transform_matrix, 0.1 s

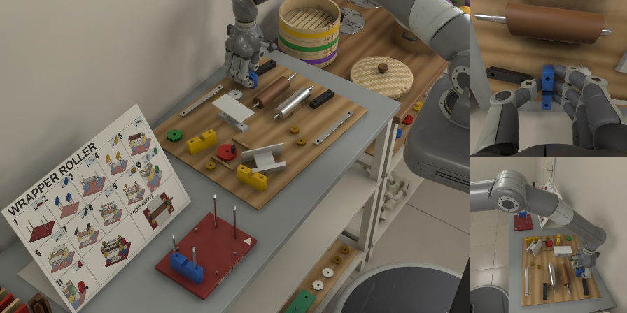R 734 -209 46, 0 0 -100, 17 98 0, 17, tips 0 -23 176, 30 17 178, 0 17 178, -30 17 179. Base. Camera -48 1265 1397, 34 -61 -71, -88 -47 -2
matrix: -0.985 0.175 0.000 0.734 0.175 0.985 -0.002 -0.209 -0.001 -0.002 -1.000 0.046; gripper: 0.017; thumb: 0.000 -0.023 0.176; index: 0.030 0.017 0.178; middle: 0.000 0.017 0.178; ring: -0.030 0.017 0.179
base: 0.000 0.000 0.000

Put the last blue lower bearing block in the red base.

matrix: -0.985 0.175 0.000 0.734 0.175 0.985 -0.002 -0.209 -0.001 -0.002 -1.000 0.045; gripper: 0.000; thumb: 0.000 0.003 0.164; index: 0.030 0.006 0.173; middle: 0.000 0.004 0.173; ring: -0.030 0.005 0.174
